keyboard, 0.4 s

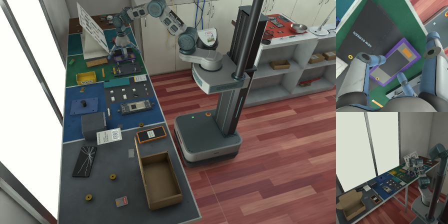R -320 902 1470, 0 100 0, 35 0 -94, 50, tips 0 -35 157, 112 0 148, 0 34 158, -112 0 148. Base. Camera 933, 0 71 70, 100 0 0

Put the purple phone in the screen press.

> d1 r29 s5 x15 index -4 0 3 ring 4 0 3
